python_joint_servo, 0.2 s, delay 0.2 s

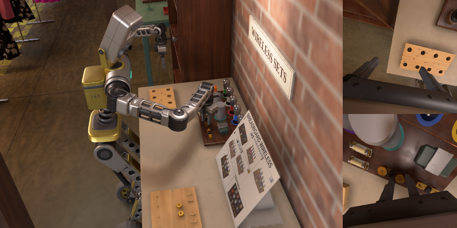R joints 78 30 -84 89 -97 85 -158, 476 -101 61, -1 9 -100, 60 -80 -8, 30. L joints 107 93 -90 128 -80 103 -143, 290 370 192, 0 0 -100, 0 -100 0, 110. Torso joints 375. Base. Camera 241 -1636 1216, 3 82 -58, 99 -9 -7
right.servo_j([1.363, 0.528, -1.472, 1.561, -1.695, 1.490, -2.759])
right.gripper.move(0.030)
left.servo_j([1.868, 1.624, -1.578, 2.243, -1.399, 1.806, -2.502])
left.gripper.move(0.110)
torso.move(0.375)
base.move(0.000, 0.000, 0.000)

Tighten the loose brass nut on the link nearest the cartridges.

right.servo_j([1.360, 0.530, -1.470, 1.567, -1.703, 1.487, -2.693])
right.gripper.move(0.019)
